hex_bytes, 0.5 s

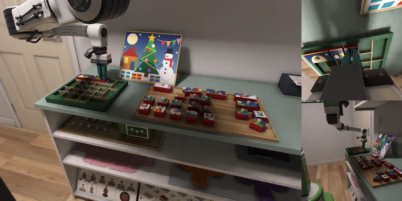R -255 413 919, -2 100 -6, 96 0 -27, 12. Base. Camera 467, 0 52 85, 100 0 0

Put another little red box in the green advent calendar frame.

800800800800800800B7B800800800
